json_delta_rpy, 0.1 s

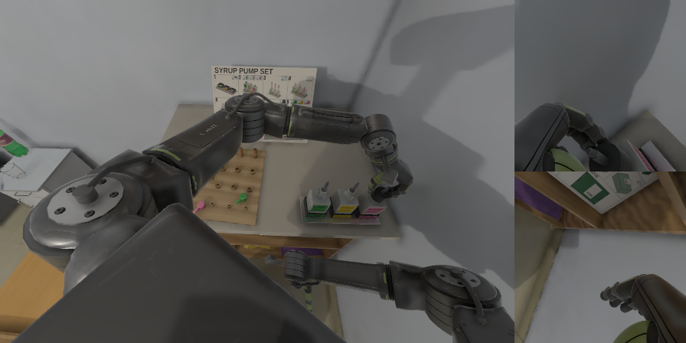R 241 -77 686, -36 -56 -75, 91 -4 -40, 96, tips 15 -12 123, 21 106 124, 4 106 125, -13 107 122, -28 104 102. L 530 -70 936, -2 -1 -100, -47 88 0, 30, tips 16 -24 124, 24 -71 125, 6 -66 125, -10 -40 61, -21 -39 55. Base. Head 37 53. Camera 83 45 1418, 47 36 -80, 61 -79 0

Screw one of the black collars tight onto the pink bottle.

{"left": {"position": {"x": 0.3, "y": 0.0, "z": 0.2}, "rotation": {"roll": -0.1, "pitch": 0.1, "yaw": -8.1}, "grip": 0.16}}
